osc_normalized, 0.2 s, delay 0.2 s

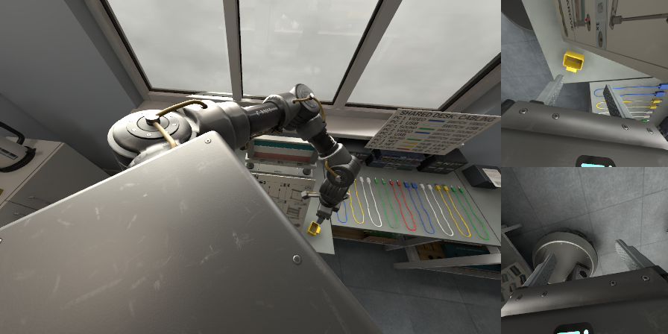R 59 -402 654, 0 0 -100, -71 -71 1, 110. L 474 70 903, 7 -14 -99, 88 47 0, 75. Base. Head 55 57. Camera 91 57 1609, 32 45 -83, 82 -58 0

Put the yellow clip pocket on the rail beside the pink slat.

[0.000, 0.000, 0.000, 0.000, 0.000, 0.000, -1.00, -0.036, -0.020, -0.156, -0.017, -0.006, -0.027, -0.37, 0.000, 0.000, 0.000, 0.000, 0.000]
